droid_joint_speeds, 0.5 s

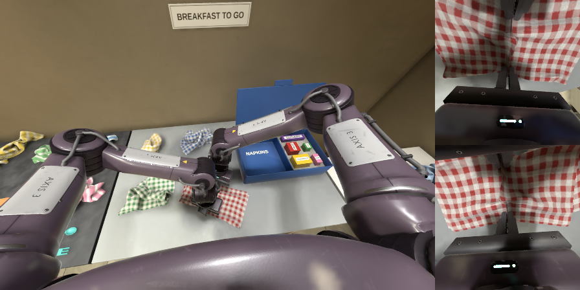R joints 90 18 -123 96 -54 6 17, 392 -47 15, -16 9 -98, 50 87 0, 2. L joints 78 12 -113 108 -69 -19 156, 301 4 13, 0 -1 -100, -49 -87 0, 5. Torso joints 766. Base. Head -8 52. Camera 129 -11 670, 61 -9 -79, -14 -99 0

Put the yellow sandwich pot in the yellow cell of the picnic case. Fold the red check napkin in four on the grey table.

[0.06, -0.04, -0.02, 0.08, -0.06, -0.23, 0.10, 0.99, 0.00, 0.08, -0.07, 0.24, 0.11, -0.40, 0.09, 0.95, 0.001, 0.000, 0.000, 0.000, 0.00, 0.00]
